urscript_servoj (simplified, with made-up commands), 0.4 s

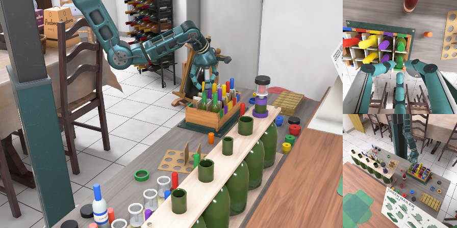R joints 19 15 96 17 -75 155, 509 -117 178, 0 0 -100, -99 -13 0, 27, tips 0 -21 152, 19 11 152, -19 11 152. Torso joints 751. Base. Camera -242 -1294 751, 41 80 -44, 88 -47 -4
servoj([0.3354, 0.2666, 1.6812, 0.2977, -1.3147, 2.6989])
rq_move(209)
set_thumb([0.000, -0.021, 0.152])
set_index([0.019, 0.011, 0.152])
set_middle([-0.019, 0.011, 0.152])
set_torso([0.751])
set_base([0.000, 0.000, 0.0000])

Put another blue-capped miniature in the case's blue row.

servoj([0.3774, 0.2648, 1.8361, 0.2190, -1.4849, 2.4031])
rq_move(204)
set_thumb([0.000, -0.023, 0.152])
set_index([0.020, 0.012, 0.152])
set_middle([-0.020, 0.011, 0.152])
set_base([0.000, 0.000, -0.0003])
